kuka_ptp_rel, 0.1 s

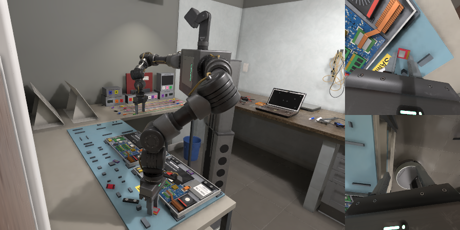R joints 91 53 -117 124 -67 -14 22, 389 -340 97, 0 0 -100, -68 -73 0, 70. L joints 84 71 -122 90 -52 -2 -106, 398 572 23, 0 0 -100, 56 83 0, 29. Torso joints 821. Base. Camera 475 1141 570, -21 -92 -32, -98 21 5

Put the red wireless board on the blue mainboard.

L: PTP_REL {A1 1.11, A2 0.53, A3 0.38, A4 0.94, A5 -1.45, A6 -0.15, A7 0.51}
L: GRIP(18.8)
